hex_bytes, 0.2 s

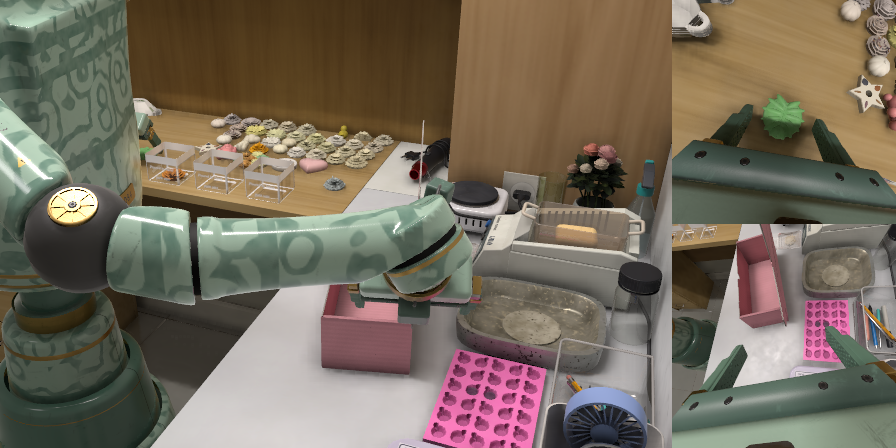R 88 469 690, 7 74 66, 99 1 -11, 110. L -473 655 1631, 17 79 59, 96 0 -27, 83. Camera 684, 0 47 88, 100 0 0

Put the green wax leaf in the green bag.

7FF8007FF8008008000007EB8028AC8008008003DB
